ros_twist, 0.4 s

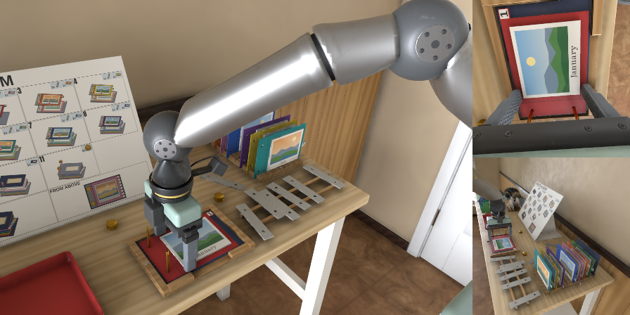R 498 440 25, 0 0 -100, -100 0 0, 94. Camera 51 685 536, 65 -54 -53, -61 -79 6

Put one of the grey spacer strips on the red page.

twist: {linear: {x: -0.005, y: -0.045, z: 0.135}, angular: {x: 0.00, y: 0.00, z: -0.42}}
gripper: {position: 0.094}
